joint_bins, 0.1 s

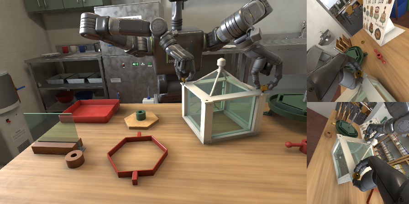R joints 129 40 -104 120 -89 51 -146, 438 -38 191, 1 0 -100, 63 77 1, 19, tips 15 30 124, 24 64 125, 6 64 125, -10 42 56, -22 41 51. L joints 128 13 -123 68 95 -101 125, 613 192 190, 1 0 -100, -13 -99 0, 19, tips 14 -30 124, 23 -64 125, 6 -64 125, -10 -42 56, -22 -41 51. Torso joints 178. Base. Camera 1163 -196 399, -92 3 -39, 6 100 -7

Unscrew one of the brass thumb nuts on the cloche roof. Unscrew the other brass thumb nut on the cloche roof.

127 128 129 127 130 127 124 11 128 128 128 128 128 128 128 128 128 128 128 128 128 128 128 128 128 128 128 128 127 130 10 128 128 128 128 128 128 128 128 128 128 128 128 128 128 128 128 128 128 128
